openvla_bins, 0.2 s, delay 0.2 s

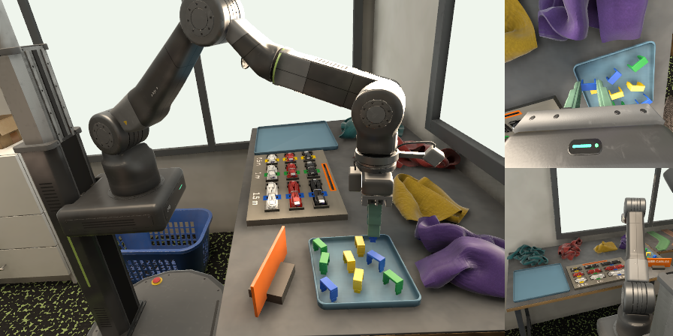R 228 106 609, 12 91 41, -27 42 -86, 28. Base. Camera 433, -11 -90 -41

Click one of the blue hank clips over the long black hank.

122 118 142 131 153 139 0 128 128 128
